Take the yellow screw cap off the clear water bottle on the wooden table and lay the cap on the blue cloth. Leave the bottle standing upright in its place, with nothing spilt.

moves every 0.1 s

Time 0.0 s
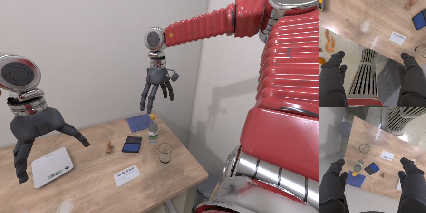C529 R502563369500600500437500423126t518426647i518574647m482574647r482426647e575491334 L430577312500600500563500577126t518574647i518426647m482426647r482574647e399528237

R501499499 L501499499
R501498499
L500501500
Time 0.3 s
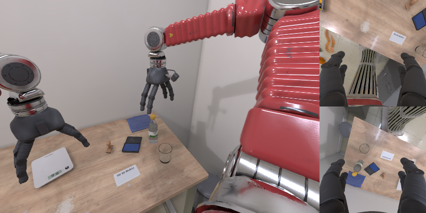C529 R502563369500600500436500423126t518426647i518574647m482574647r482426647e575491334 L430577312500600500563500577126t518574647i518426647m482426647r482574647e399528237

Re500503499 L500502500e500505500
L501504499e500508501
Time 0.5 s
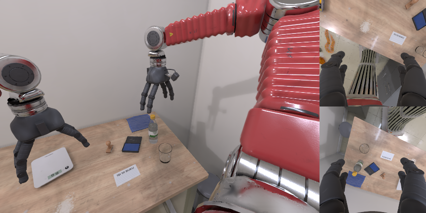C529 R502562369500600500437500423126t518426647i518574647m482574647r482426647e575491333 L430577312500600500563500577126t518574647i518426647m482426647r482574647e399528237

Re500506498 L501506499e500510500
Re500506498 L501508500e499510500
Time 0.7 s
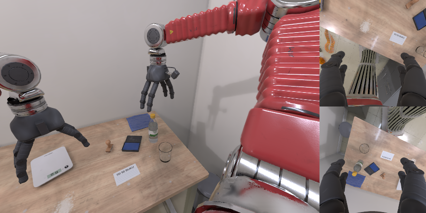C529 R502561369500600500436500423126t518426647i518574647m482574647r482426647e575490333 L430577312500600500563500577126t518574647i518426647m482426647r482574647e399528237

Re500508498 L501510499e499512500
Re499510497 L501511499e499514500
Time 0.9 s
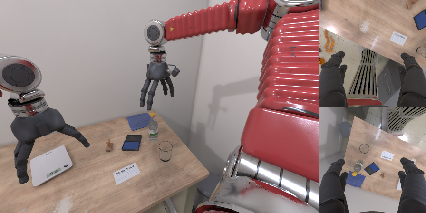C529 R502558369500600500436500423126t518426647i518574647m482574647r482426647e575490333 L430577312500600500563500577126t518574647i518426647m482426647r482574647e399528237

Re499511496 L500512499e499516500
Re499512496 L500514500e499517501
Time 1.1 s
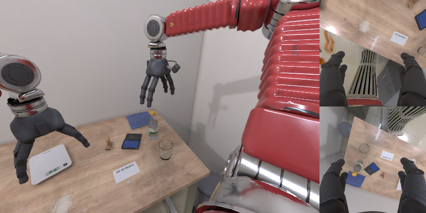C529 R502555369500600500437500423126t518426647i518574647m482574647r482426647e575488332 L430577312500600500563500577126t518574647i518426647m482426647r482574647e399528237

Re499512496 L500515500e499518501
Re498513496 L501517500e499519501
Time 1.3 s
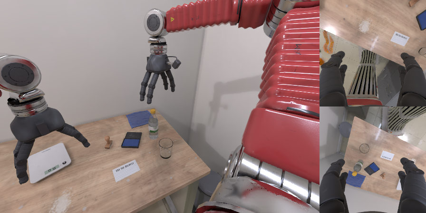C529 R503552369500600500437500423126t518426647i518574647m482574647r482426647e575487331 L430577312500600500563500577126t518574647i518426647m482426647r482574647e399528237

Re498515496 L501519499e499521501
R500497500e498516496 L501519499e498522501
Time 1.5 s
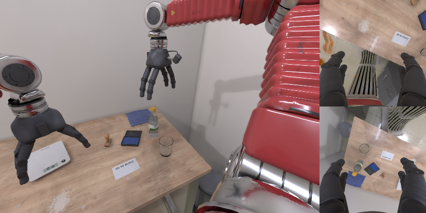C529 R503547369500600500436500423126t518426647i518574647m482574647r482426647e575486329 L431577312500600500563500577126t518574647i518426647m482426647r482574647e399528237

Re497516496 L500519499e498523501
Re497516495 L500521499e498523501
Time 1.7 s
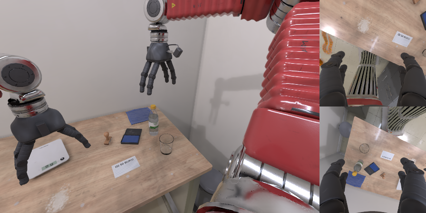C529 R503543368500600500437500423126t518426647i518574647m482574647r482426647e575485328 L431577311500600500563500577126t518574647i518426647m482426647r482574647e399528236

Re497516495 L500522499e498524501
Re497516496 L501522500e498524501
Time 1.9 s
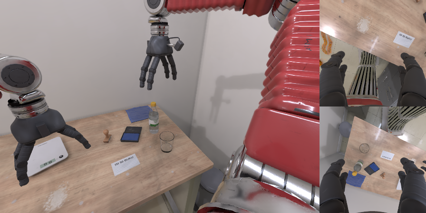C529 R503538368500600500437500423126t518426647i518574647m482574647r482426647e575484327 L432577311500600500563500577126t518574647i518426647m482426647r482574647e399529236

R501499499e496516496 L501522500e498524502
Re496516496 L501523500e498524501
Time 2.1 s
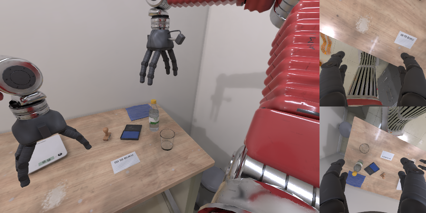C529 R504534368500600500437500423126t518426647i518574647m482574647r482426647e574483326 L432578311500600500563500577126t518574647i518426647m482426647r482574647e399529236

Re495516496 L500522499e497524501
Re495516496 L500523499e497525501
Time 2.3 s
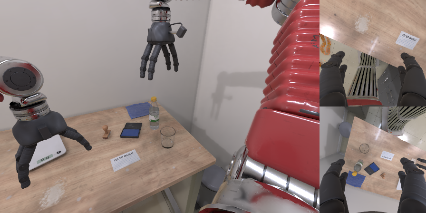C529 R505529367500600500436500423126t518426647i518574647m482574647r482426647e574481324 L433579310500600500563500577126t518574647i518426647m482426647r482574647e399530236

Re495516497 L501520499e497523502
Re495516497 L501519500e498522502
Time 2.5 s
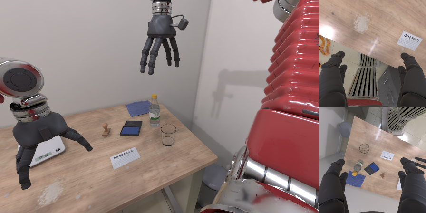C529 R505525367500600500437500423126t518426647i518574647m482574647r482426647e573480323 L433579310500600500563500577126t518574647i518426647m482426647r482574647e399531236

Re494516497 L501518500e497522502
Re493517497 L501521499e497524502
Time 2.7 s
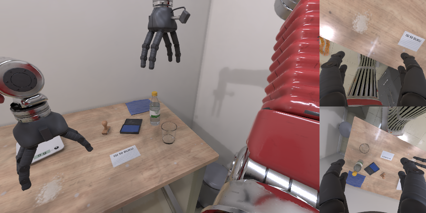C529 R506520366500600500437500423126t518426647i518574647m482574647r482426647e573479322 L434579309500600500563500577126t518574647i518426647m482426647r482574647e400530236

Re493517497 L500520499e497523502
Re493516497 L500519500e497522502
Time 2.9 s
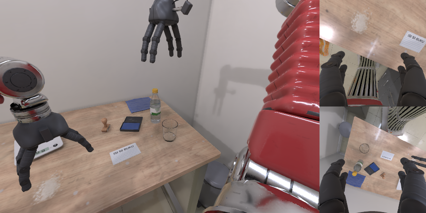C529 R507515365500600500437500423126t518426647i518574647m482574647r482426647e572478321 L435578308500600500563500577126t518574647i518426647m482426647r482574647e400531235

Re492516497 L501518500e497522502
Re492517498 L501517499e497522502
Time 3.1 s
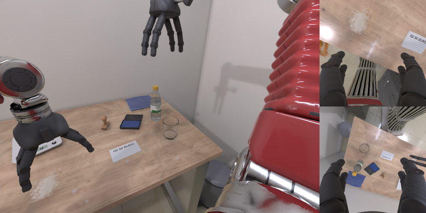C529 R507511365500600500436500423126t518426647i518574647m482574647r482426647e571477320 L436578308500600500563500577126t518574647i518426647m482426647r482574647e400531235

Re492517498 L501516499e497521502
Re492515498 L500515499e497519502
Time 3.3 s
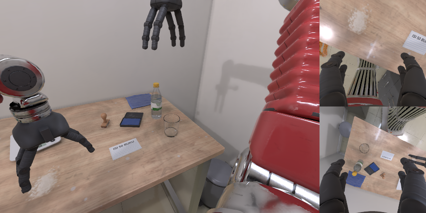C529 R508507364500600500437500423126t518426647i518574647m482574647r482426647e570477319 L436577307500600500563500577126t518574647i518426647m482426647r482574647e400532235

Re493513499 L500513499e497517502
R501499499e494510499 L500511499e498514502
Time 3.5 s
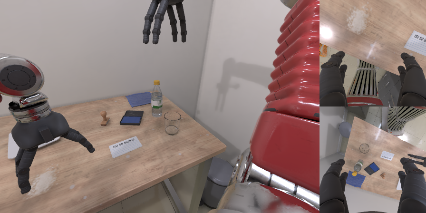C529 R509503363500600500436500423126t518426647i518574647m482574647r482426647e570475318 L437577306500600500563500577126t518574647i518426647m482426647r482574647e400531234

R501500499e495508499 L501509500e498512502
Re496507500 L501508500e498511501
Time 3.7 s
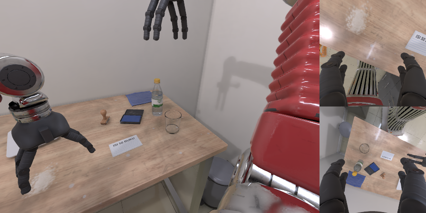C529 R510501363500600500437500423126t518426647i518574647m482574647r482426647e569475317 L438576306500600500563500577126t518574647i518426647m482426647r482574647e400531234

Re497506500 L501506499e498509501
L501505499e499506501
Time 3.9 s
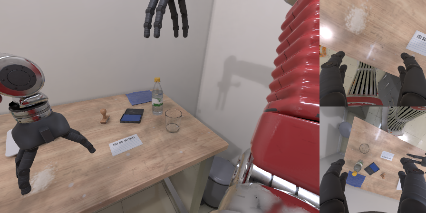C529 R510500363500600500437500423126t518426647i518574647m482574647r482426647e568475317 L438576306500600500563500577126t518574647i518426647m482426647r482574647e400532234

L501503499e500505502
hold
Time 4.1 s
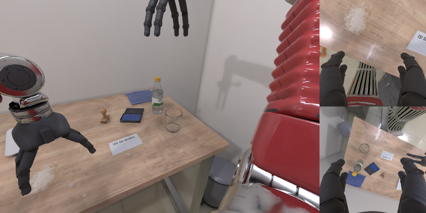C529 R510499363500600500437500423126t518426647i518574647m482574647r482426647e568475316 L438576305500600500563500577126t518574647i518426647m482426647r482574647e400532234

hold
R500500501 L501499500
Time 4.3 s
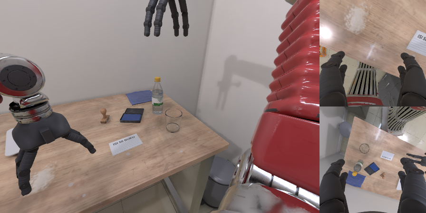C529 R510499363500600500437500423126t518426647i518574647m482574647r482426647e568475316 L438577306500600500563500577126t518574647i518426647m482426647r482574647e400532234

R500503506500504500500t500504500i500496500m500496500r500504500e499506508 L504498502504503501500t500496500i500504500m500504500r500496500
R499507513500508500500t500507500i500493500m500493500r500507500e498510513 L509497505507506501500t500493500i500508500m500508500r500492500
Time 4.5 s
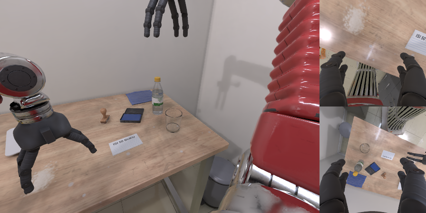C529 R510500364500600500434500425126t518429647i518571647m482571647r482429647e568475318 L439576306499600504566498576126t518571647i518429647m482429647r482571647e400532234

R499511521500512500500t500510500i500491500m500491500r500509500e495508514 L513496508511508501500t500490500i500510500m500510500r500490500
R498513526500514500500t500510500i500490500m500490500r500510500e491505512 L517495511514510502500t500490500i500510500m500510500r500490500
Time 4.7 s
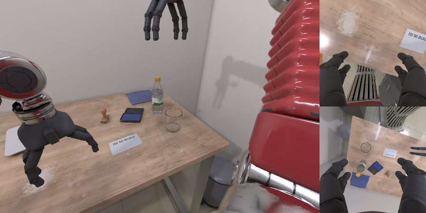C529 R509502369500600500427500432113t518436647i518565647m482565647r482435647e567477320 L442575308499599512570492571113t518565647i518436647m482436647r482564647e400532234

R498514526500516500500t500508500i500490500m500490500r500510500 L517496511515511502500t500492500i500510500m500510500r500490500
R498514526500516500500t500506500i500489500m500489500r500510500 L518496511515512502500t500494500i500504500m500504500r500496500
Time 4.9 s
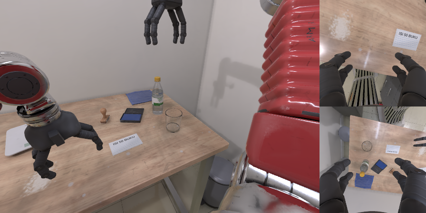C529 R509505373500600500421500438104t518440647i518560647m482560647r482440647e564478323 L445575311498598520574488566104t518560647i518440647m482440647r482560647e399533233

R498515526501516500500t500505500i500489500m500489500r500511500 L517496512515512502500t500495500i500504500m500504500r500496500
R498514524501516500500t500506500i500489500m500489500r500511500 L517497512515512502500t500502501i500506501m500506501r500494501
